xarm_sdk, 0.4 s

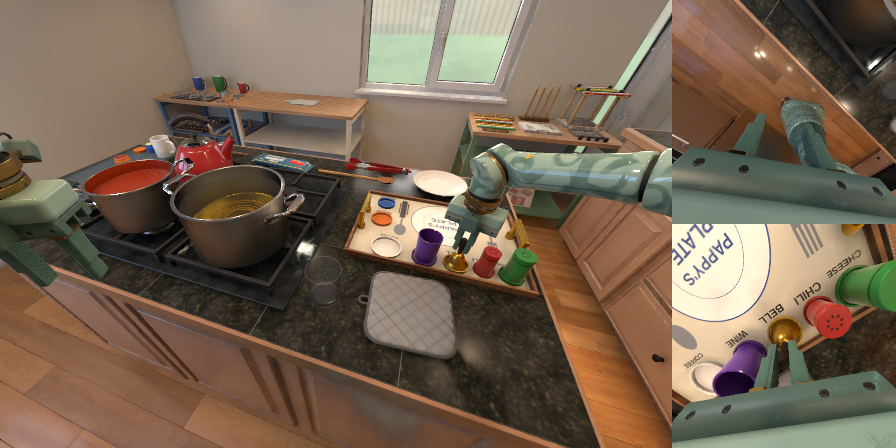R 520 -397 75, -1 -1 -100, -77 -64 1, 14. L 410 292 250, 0 0 -100, 0 -100 0, 50. Base. Head -10 39. Camera 139 -15 504, 77 -13 -63, -17 -98 0
right.set_servo_cartesian([520.4, -397.4, 75.2, 179.4, -0.2, -50.6])
right.set_gripper_position(108)
left.set_servo_cartesian([410.0, 291.7, 249.6, 179.8, 0.2, 0.2])
left.set_gripper_position(388)
base.move(0.0, 0.0, 0.0)
head.move(-10.0, 39.0)

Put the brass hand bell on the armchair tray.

right.set_servo_cartesian([520.7, -397.3, 73.0, 179.4, -0.2, -50.5])
right.set_gripper_position(209)
left.set_servo_cartesian([410.8, 291.6, 249.3, 179.8, 0.2, 0.2])
base.move(0.0, 0.1, 0.0)
